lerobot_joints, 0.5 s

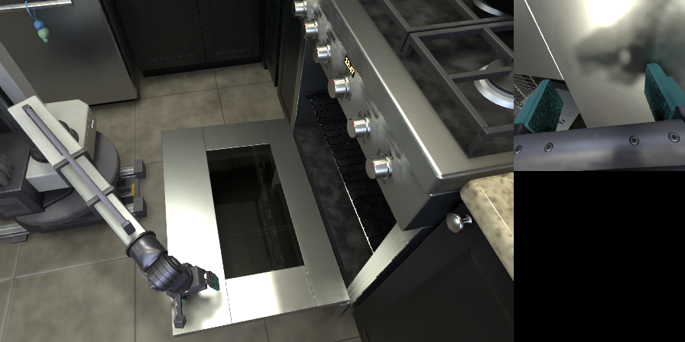R joints 57 143 143 16 -80 32, 485 -572 315, 32 0 -95, -95 -1 -32, 93. Torso joints 19. Base. Camera 588 -881 1304, 11 56 -82, 98 -20 0
{"j1.pos": 56.7, "j2.pos": 142.6, "j3.pos": 142.7, "j4.pos": 15.8, "j5.pos": -80.0, "j6.pos": 31.6, "grip.pos": 99, "t1.pos": 18.7, "forward.pos": 0.0, "left.pos": 0.0, "turn_left.pos": 0.0}

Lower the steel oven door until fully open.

{"j1.pos": 57.2, "j2.pos": 139.0, "j3.pos": 139.0, "j4.pos": 14.8, "j5.pos": -80.8, "j6.pos": 31.3, "grip.pos": 100, "t1.pos": 18.6, "forward.pos": 0.2, "left.pos": 0.0, "turn_left.pos": 0.0}
